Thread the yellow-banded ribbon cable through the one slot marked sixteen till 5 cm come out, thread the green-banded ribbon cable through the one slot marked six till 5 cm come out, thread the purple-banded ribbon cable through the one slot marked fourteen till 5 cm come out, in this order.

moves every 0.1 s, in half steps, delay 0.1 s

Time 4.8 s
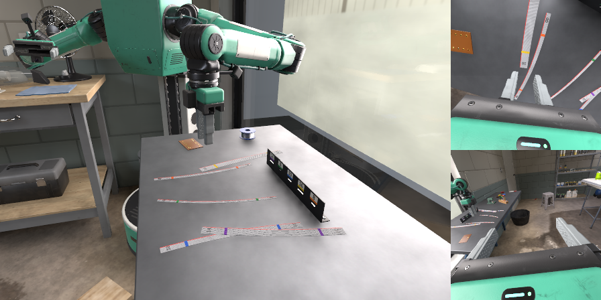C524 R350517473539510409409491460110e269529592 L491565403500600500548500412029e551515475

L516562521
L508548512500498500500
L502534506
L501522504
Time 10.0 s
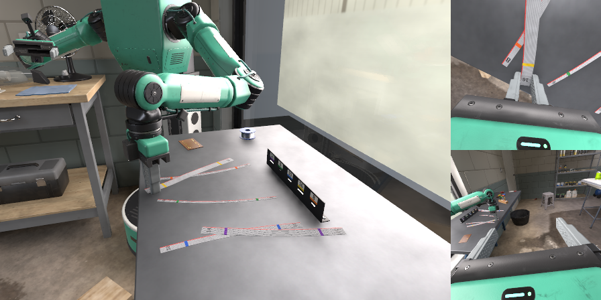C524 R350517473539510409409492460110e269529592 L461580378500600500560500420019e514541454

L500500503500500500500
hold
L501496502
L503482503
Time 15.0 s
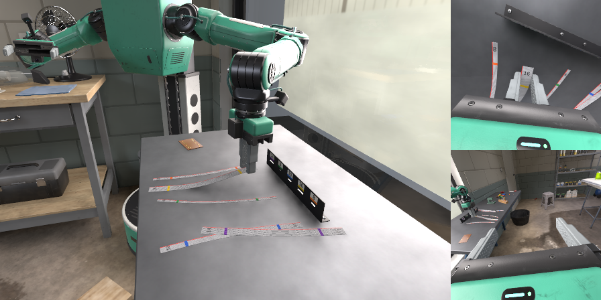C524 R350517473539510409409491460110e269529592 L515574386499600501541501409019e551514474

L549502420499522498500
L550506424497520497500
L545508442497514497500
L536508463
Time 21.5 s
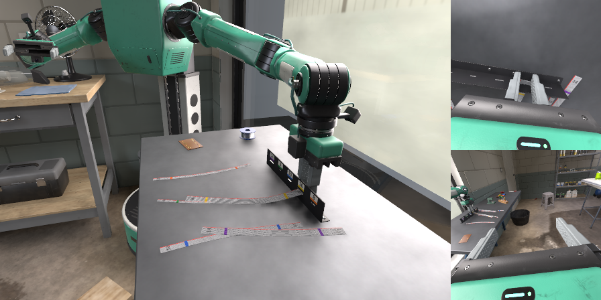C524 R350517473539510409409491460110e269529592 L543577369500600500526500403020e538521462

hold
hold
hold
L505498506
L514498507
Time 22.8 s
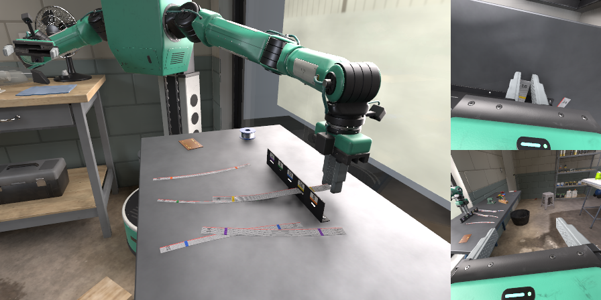C524 R350517473539510409409491460110e269529593 L558577373500600500526500403019e542518465

hold
hold
L500496503500500500525
hold
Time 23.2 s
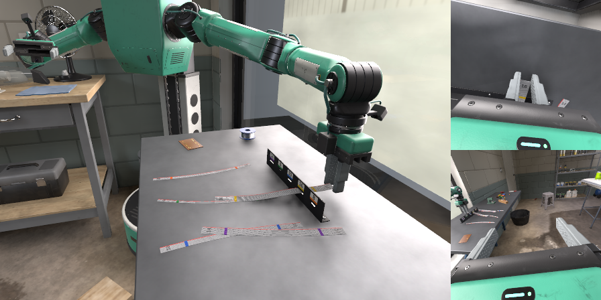C524 R350517473539510409409491460110e269529592 L558577373500600500526500403019e542518465

hold
hold
L498494504
L497482503
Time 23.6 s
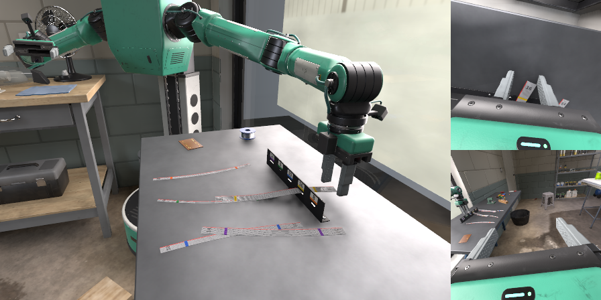C524 R350517473539510409409491460110e269529592 L558577373500600500526500403044e542518465

L493466504
L473448502e505494503
L450438504500502500473
L426450504500504500500
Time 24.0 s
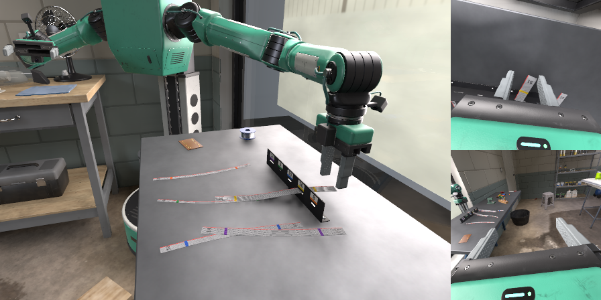C524 R350517473539510409409491460110e269529592 L556571373500600500526500403044e544516466

L412468503500504500500
L405492504501504502500
L403504502500506503500
L410514504
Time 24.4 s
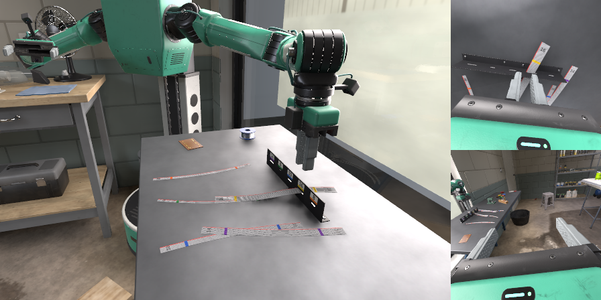C524 R350517473539510409409491460110e269529592 L536564374501600500523500403017e544517466

L422520505500504500500
L445518503
L466512503
L486506505
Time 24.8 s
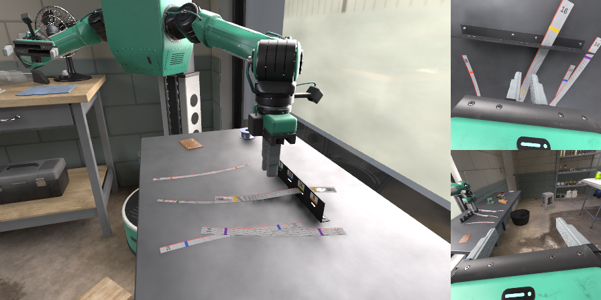C524 R350517473539510409409492460110e269529592 L523568374501600500520500402017e541520465

L495500504
hold
hold
L507506508500502500500
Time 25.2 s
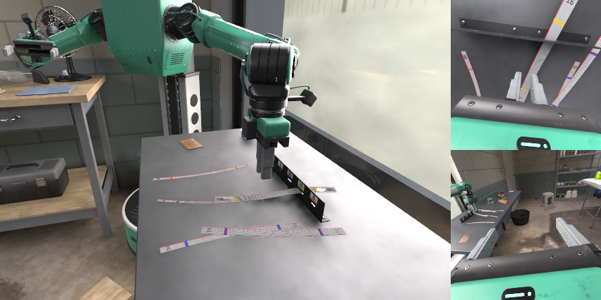C524 R350517473539510409409491460110e269529592 L521569374500600500520500402017e541521465

L512516511
L513528512
L511534512
L507534508
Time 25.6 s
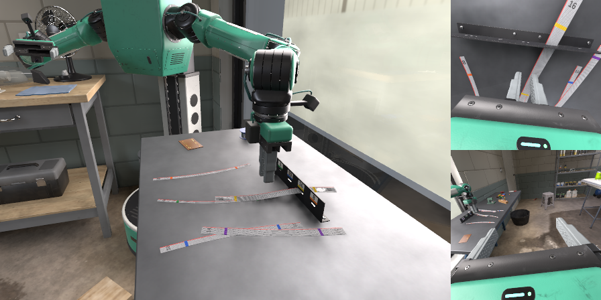C524 R350517473539510409409491460110e269529592 L523574375500600500519500402017e543521467

L503528503
L501518489
L504508475
L505500466
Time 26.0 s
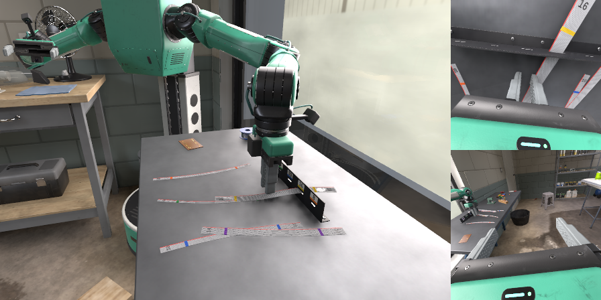C524 R350517473539510409409491460110e269529592 L524579374500600500519500402017e540524465

L503498470
L491498487
L480498502
L483504507
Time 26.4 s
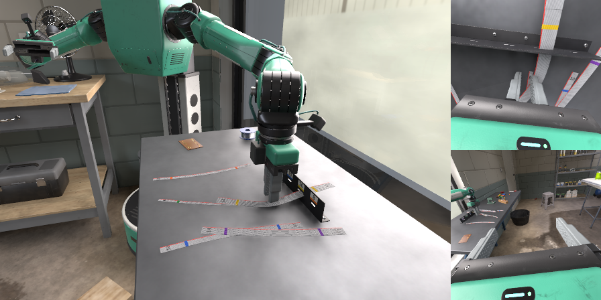C524 R350517472539510409409492460110e269529592 L524580369500600501520501402017e536525461

L493508504
L498508501
hold
hold
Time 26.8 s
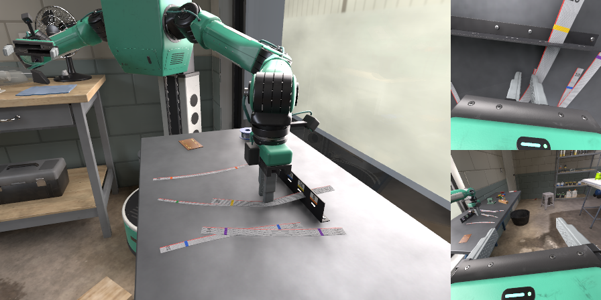C524 R350517473539510409409491460110e269529592 L522580369500600500520500402017e535526461

L498506501500500500490
hold
hold
hold
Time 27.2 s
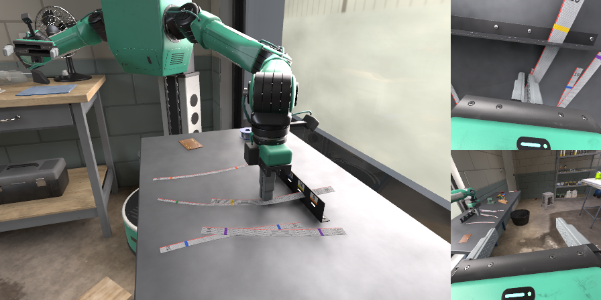C524 R350517473539510409409492460110e269529592 L522580369501600499520499402005e535526461

hold
hold
hold
L498496504
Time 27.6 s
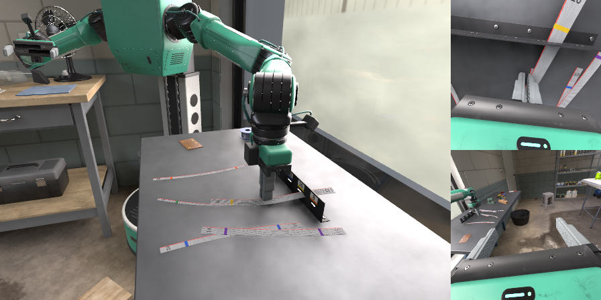C524 R350517473539510409409492460110e269529592 L522580369501600499520499402005e535526461

L498484504501500502513
L500472500
L502464496
L499470487
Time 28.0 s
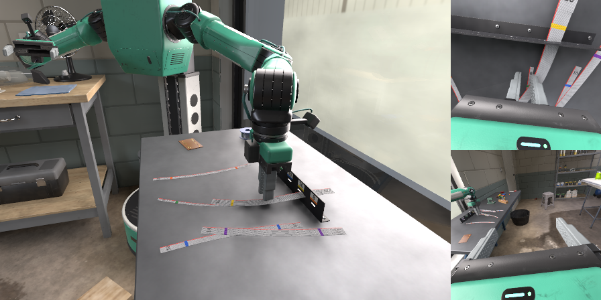C524 R350517472539510409409491460110e269529592 L522578369500600500520500402018e536525461

L500478479
L499488477
L501492480
hold
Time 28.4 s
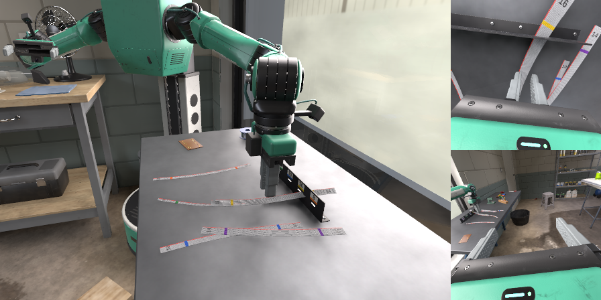C524 R350517472539510409409492460110e269529592 L522574364500600500520500402018e530524456

hold
hold
L500498503
hold
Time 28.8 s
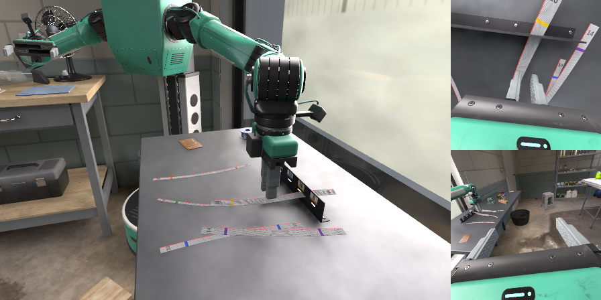C524 R350517473539510409409491460110e269529592 L523573363500600500520500402018e530524456

L500502497
L504506486500496500500
L504514483500492500500
L501524489
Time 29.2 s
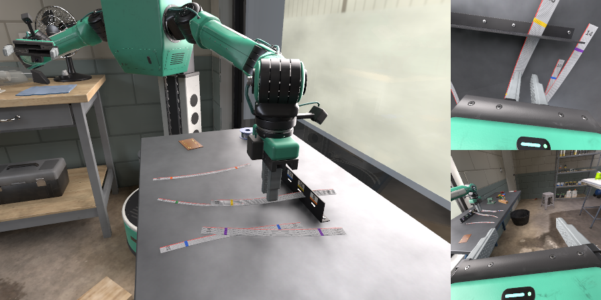C524 R350517473539510409409491460110e269529592 L523574362500600500521500402018e528524455

L500522500499496498500
L498514510
L496504520
L493500528
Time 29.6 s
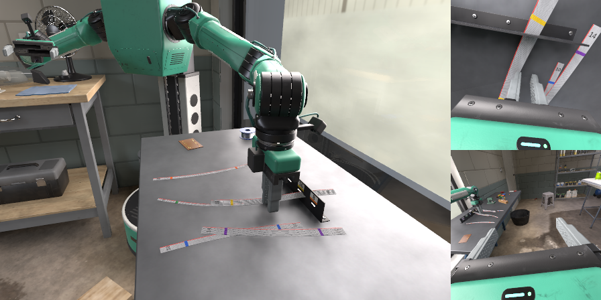C524 R350517473539510409409491460110e269529592 L523579361500600500524500403018e527526455

L494498529
L495498528
L494498521
hold
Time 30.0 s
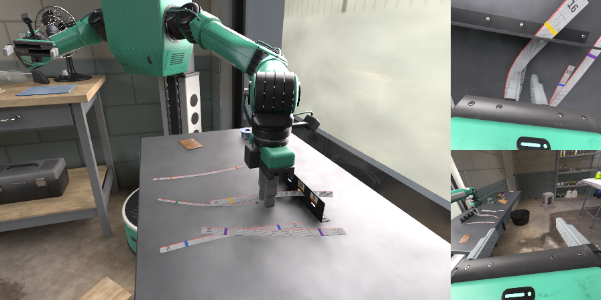C524 R350517473539510409409491460110e269529592 L522579365501600500524500403018e532526458

hold
hold
hold
L500500503
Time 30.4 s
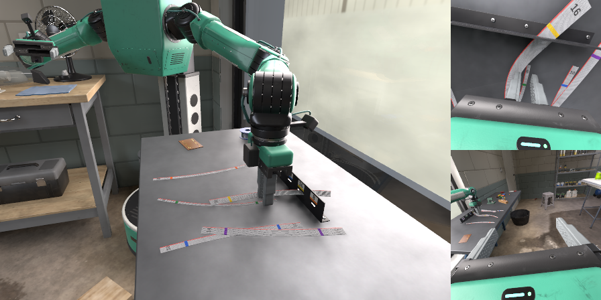C524 R350517473539510409409492460110e269529592 L522580366500600500524500403018e533526459

L500504503
L500506503
L500504503
L500502503500500500489
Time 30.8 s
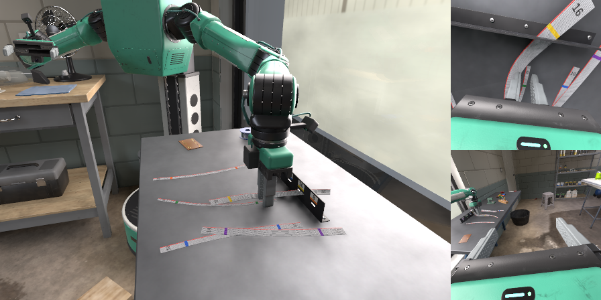C524 R350517473539510409409491460110e269529592 L522580366500600500524500403018e533526459

hold
hold
hold
L500502503500500500497
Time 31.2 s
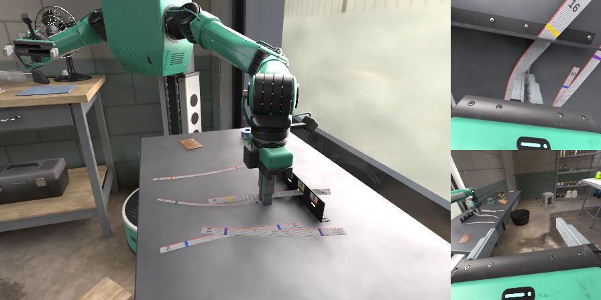C524 R350517473539510409409491460110e269529592 L522580366500600500524500403007e533526459

hold
hold
hold
L500494503
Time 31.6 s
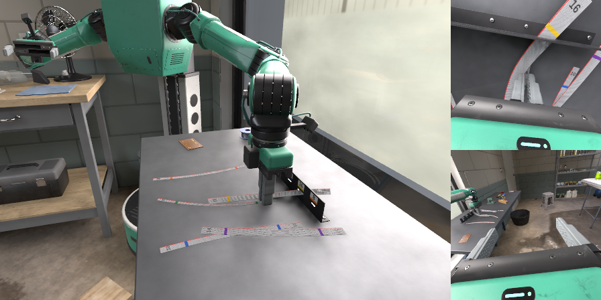C524 R350517473539510409409492460110e269529592 L522580366500600500524500403006e533526459

L498482507
L497464521
L496452538500498500500e532486525
L498458555
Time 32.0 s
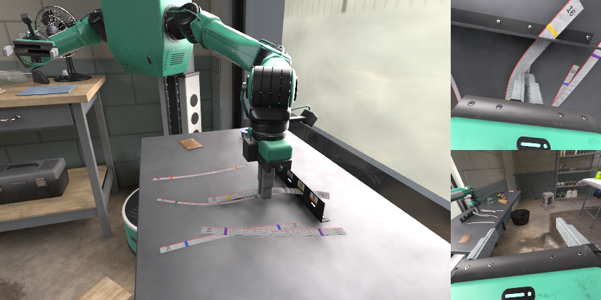C524 R350517472539510409409492460110e269529592 L521576369500600500524500403006e535525460

L496474568
L501492574
L505504573501498502500
L509514556
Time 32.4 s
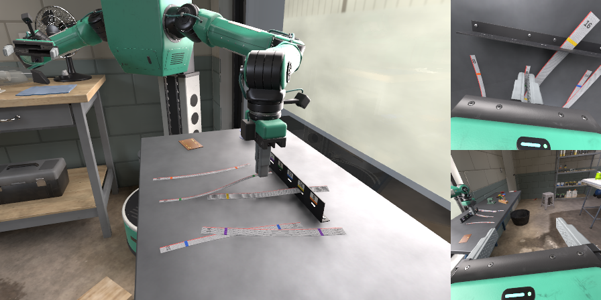C524 R350517473539510409409491460110e269529592 L521573384501600500525500403006e550514473

L512516538
L511510519
L511502509
L510498505
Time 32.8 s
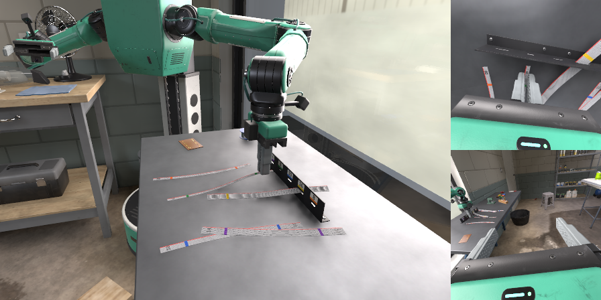C524 R350517473539510409409491460110e269529592 L523576389500600500525500403006e553508476

L507498505
hold
L501496504
hold
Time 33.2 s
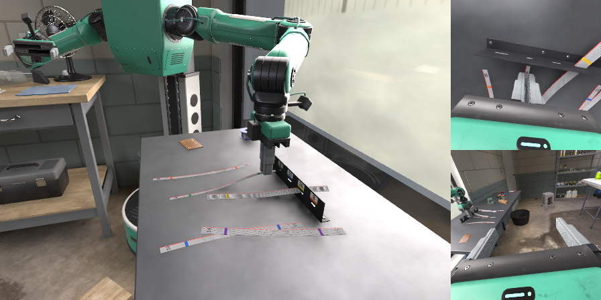C524 R350517473539510409409491460110e269529592 L524576389500600500525500403006e554507476

hold
L504498505
L508498506
L511498506
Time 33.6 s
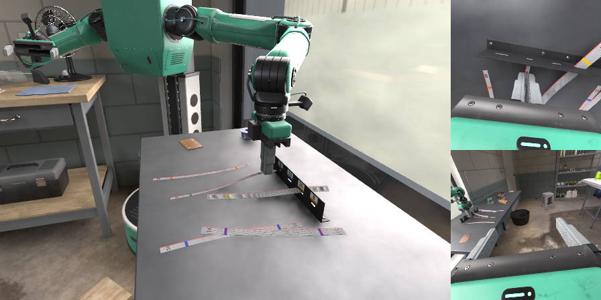C524 R350517473539510409409491460110e269529592 L525576389500600500525500403006e554506476

L510496505
L508498506
L508498506
L507496505
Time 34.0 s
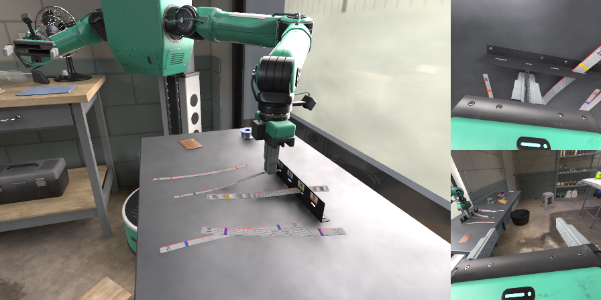C524 R350517473539510409409491460110e269529592 L527576390500600501525500403006e555503477

L507496505
hold
hold
hold
